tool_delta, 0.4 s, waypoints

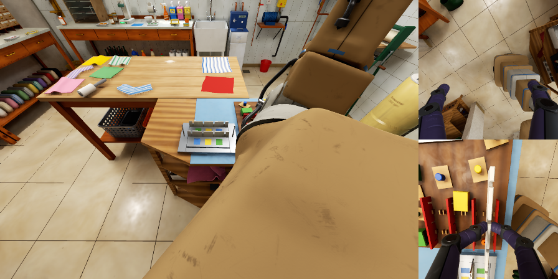R 358 398 419, 0 100 0, 0 0 -100, 0, tips 0 -7 146, 0 9 146. L -443 225 -209, 0 100 0, 50 0 87, 126, tips 0 75 146, 0 -74 147. Base. Head -60 50. Camera 565, 0 77 64, 100 0 0

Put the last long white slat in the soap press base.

R384445500500499501500t500516491i500476487 L500500500500500500500 B500500500
